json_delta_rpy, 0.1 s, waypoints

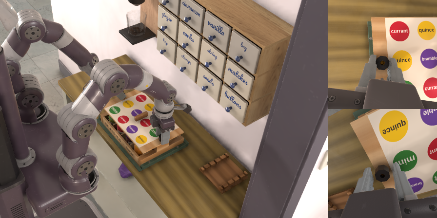R 411 -179 106, 0 0 -100, 22 98 0, 39. L 406 103 111, 51 -16 -85, -24 -97 4, 24. Base. Camera -298 -1073 1357, 45 56 -70, 81 -59 4

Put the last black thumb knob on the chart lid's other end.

{"right": {"position": {"x": 0.7, "y": 1.0, "z": 0.6}, "rotation": {"roll": -0.1, "pitch": 0.0, "yaw": -0.4}}, "left": {"position": {"x": -1.0, "y": 1.1, "z": -2.1}, "rotation": {"roll": 0.0, "pitch": 0.2, "yaw": 0.0}, "grip": 0.00}, "base": {"forward": 0.0, "left": -0.1, "turn_left": 0.0}}
